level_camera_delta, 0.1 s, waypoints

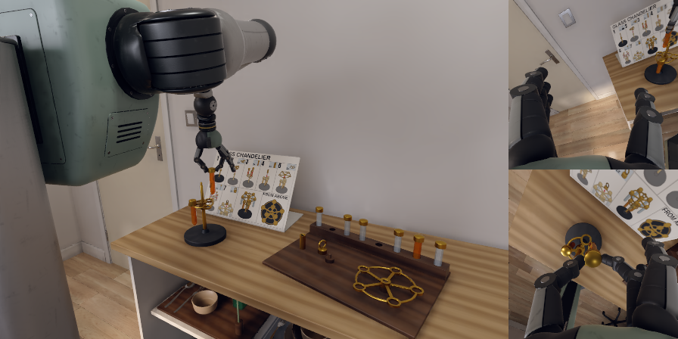R -165 281 1067, 0 98 18, 99 -2 15, 22, tips 0 -21 145, 23 78 145, 0 19 146, -23 78 145. L -614 128 1000, 49 38 79, 66 43 -62, 126, tips 0 76 145, 23 -74 147, 0 -74 147, -23 -74 147. Base. Camera 1345, -1 26 96, 100 3 0

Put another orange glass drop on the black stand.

R481513506500493500485t500510497i500500500m500486495r500500500 L500500500500500500500 B500500500
